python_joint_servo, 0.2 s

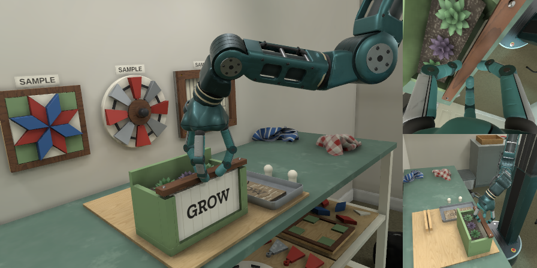R joints -52 18 84 -33 -78 -125, 401 316 153, 1 0 -100, -100 5 -1, 33, tips 0 -26 152, 21 12 151, -20 12 152. Torso joints 840. Base. Camera -13 751 361, 68 -70 -21, -72 -69 -7
arm.servo_j([-0.911, 0.321, 1.463, -0.576, -1.364, -2.177])
arm.gripper.move(0.033)
arm.move_thumb(0.000, -0.026, 0.152)
arm.move_index(0.021, 0.012, 0.151)
arm.move_middle(-0.020, 0.012, 0.152)
torso.move(0.840)
base.move(0.000, 0.000, 0.000)

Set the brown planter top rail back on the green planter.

arm.servo_j([-0.911, 0.319, 1.439, -0.580, -1.343, -2.162])
arm.gripper.move(0.018)
arm.move_thumb(0.000, -0.018, 0.150)
arm.move_index(0.020, 0.007, 0.150)
arm.move_middle(-0.019, 0.006, 0.151)
